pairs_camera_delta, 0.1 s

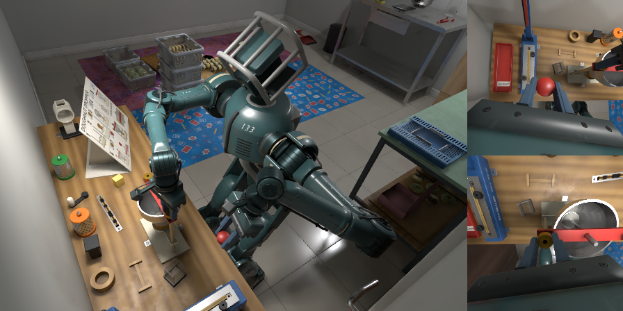R -194 172 901, -7 73 68, -71 -52 47, 29. L -26 215 772, -53 73 43, -39 -66 64, 32. Base. Camera 1790, 8 -73 -68

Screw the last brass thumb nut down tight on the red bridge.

R: position x=+1 y=+0 z=+0 rotation rx=-2.0 ry=+20.7 rz=+20.0 grip=-28 | L: position x=+0 y=+0 z=+0 grip=-32 | base forward=+0 left=+0 turn_left=+0.0
